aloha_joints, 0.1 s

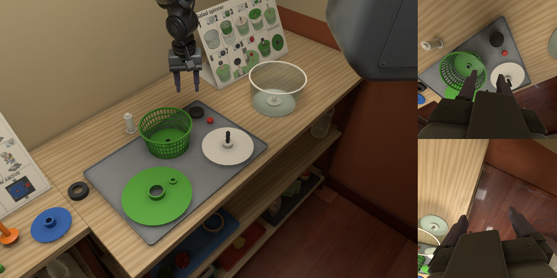R joints 21 -2 6 88 -10 -108 17, 540 -260 1103, 0 1 -100, -21 -98 -1, 94. L joints 90 78 -125 112 -56 -13 123, 331 435 1071, 0 0 -100, 5 -100 0, 46. Torso joints 773. Base. Camera -506 352 1693, 70 2 -72, 0 -100 -2
[1.563, 1.353, -2.187, 1.947, -0.979, -0.219, 2.153, 0.49, 0.360, -0.028, 0.100, 1.528, -0.173, -1.891, 0.296, 1.00, 0.773, 0.000, 0.000, 0.000]

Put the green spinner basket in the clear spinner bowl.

[1.491, 1.457, -2.219, 1.929, -0.875, -0.245, 2.025, 0.49, 0.360, -0.024, 0.101, 1.528, -0.173, -1.890, 0.296, 1.00, 0.773, 0.000, 0.000, 0.000]
